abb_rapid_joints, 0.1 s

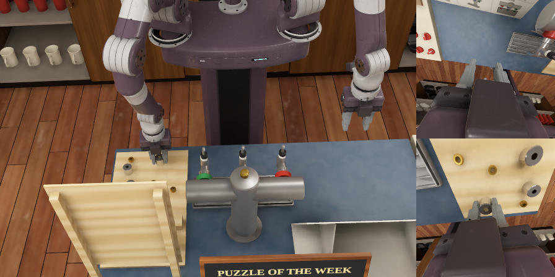R joints 20 49 61 90 -1 -20 -22, 247 -256 57, 0 1 -100, 5 -100 -1, 28. L joints 23 19 22 116 -1 23 -23, 352 314 318, -1 0 -100, -1 -100 0, 44. Torso joints 836. Base. Camera 1235 -34 1326, -64 -4 -76, 0 100 -5
T_ROB_R: MoveAbsJ [20.0,48.8,61.0,90.1,-0.9,-19.8,-22.1], vmax, fine, tool0;
T_ROB_R: g_MoveTo 28.3;
T_ROB_L: MoveAbsJ [23.2,18.6,22.4,116.1,-0.7,23.1,-23.3], vmax, fine, tool0;
T_ROB_L: g_MoveTo 43.7;
Set_torso [836.4];
Set_base [0.0,0.0,0.0];

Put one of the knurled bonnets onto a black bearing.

T_ROB_R: MoveAbsJ [12.1,39.7,60.5,97.9,-1.0,-18.0,-23.6], vmax, fine, tool0;
T_ROB_R: g_MoveTo 18.2;
T_ROB_L: MoveAbsJ [23.2,18.6,22.4,116.1,-0.6,23.1,-23.3], vmax, fine, tool0;
Set_base [0.0,0.1,0.0];
